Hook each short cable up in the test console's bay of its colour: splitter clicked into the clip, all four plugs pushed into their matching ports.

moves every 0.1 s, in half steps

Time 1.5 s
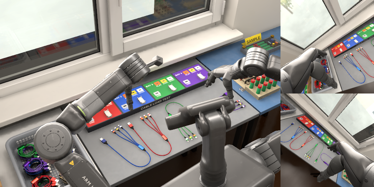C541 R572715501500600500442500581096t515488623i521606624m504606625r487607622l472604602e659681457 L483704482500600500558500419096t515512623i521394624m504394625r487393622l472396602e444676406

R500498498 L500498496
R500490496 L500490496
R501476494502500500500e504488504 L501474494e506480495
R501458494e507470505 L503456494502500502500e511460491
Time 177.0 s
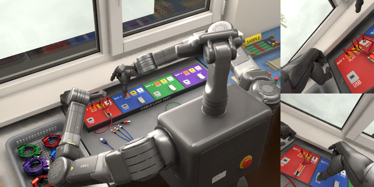C541 R476756557471595490449493586072t515488623i515605624m506544574r490540566l479539560e577684544 L429769535485598512538516409006t518468606i518438608m506456574r490460566l479461560e441741430

hold
R502498500502500502500t500509501i500495501
R502500500t500515501i500489501
R502502502t500515499i500488501
R500502502500500502500t500512494i500487496
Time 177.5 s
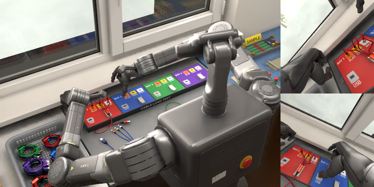C541 R476756557470595491449492586053t516501624i515595625m506544574r490540566l479539560e577685544 L429769535485598512538516409006t518468606i518438608m506456574r490460566l479461560e441741430

R500502502502500504500t500511486i500487487
R500502500t500511485i500487483
R500502502502500504500t501509488i501490487
R498504502t501512494i501490494
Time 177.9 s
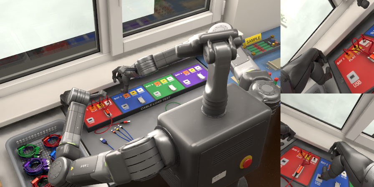C541 R475757558468594492449490586031t516515609i516578609m506544574r490540566l479539560e578686544 L429769535485598512538516409006t518468606i518438608m506456574r490460566l479461560e441741430

R500506502502500504500t501513498i501490499
R500504502502500504500t501512499i502488500
R500506502502500504500t501507500i501492500
R498504504502500504500i501495500
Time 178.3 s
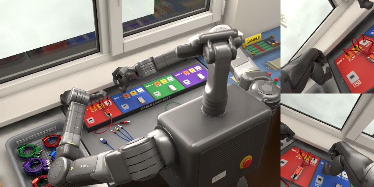C541 R475759558466594493449488585011t517529607i518565608m506544574r490540566l479539560e578688545 L429769535485598512538516409006t518468606i518438608m506456574r490460566l479461560e441741430

R498506504502500504500t500502500i500497500
R500506504502500504500t499496499i500496499
R500508502504500504500t500507496i502487494m500500498r500501498l500501498
R500506502504500504500t500502500i500499500m500500501r500501500l500501500
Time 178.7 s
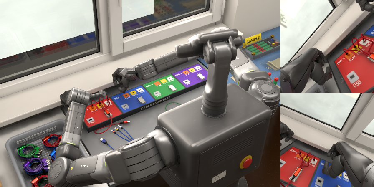C541 R474760559464593495450485585007t517530606i518559606m506544573r490540566l479539559e578691545 L429769535485598512538516409006t518468606i518438608m506456574r490460566l479461560e441741430

R498504502502500504500t501507498i501495498m500500499r500500499l500500499
R498504504502500504500t500499502i499506503m500500501r500500501l500500501
R500504502502500504500
R500502502502500504500i499505502r500500501
